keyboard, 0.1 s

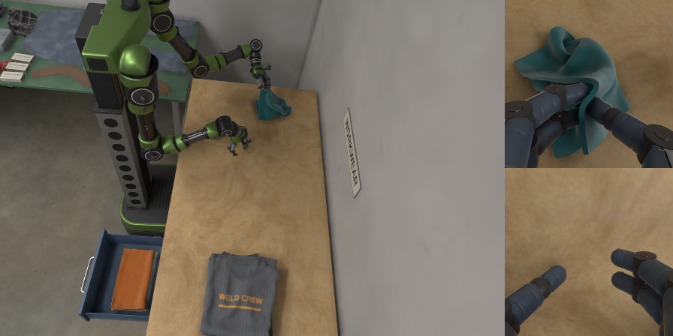R 90 1498 1140, 11 99 0, -85 9 -52, 40, tips 0 -29 145, 12 28 147, -12 28 146. L 231 1480 1573, 51 78 -37, -44 -13 -89, 0, tips 0 5 142, 12 -9 145, -12 -7 144. Base. Camera 2432, 8 82 57, 99 -10 0

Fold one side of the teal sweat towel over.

R> x1 L> d1 r12 s5 i1 l2
